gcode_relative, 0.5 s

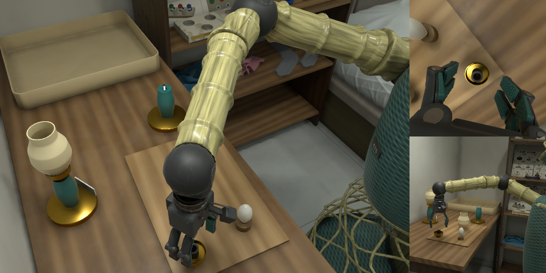R 664 320 891, 0 -1 -100, 47 88 -1, 81. Base. Camera 611 720 1597, 5 -71 -70, -100 -7 0

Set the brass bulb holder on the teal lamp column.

G91 G1 X1.2 Y-1.9 Z-54.9
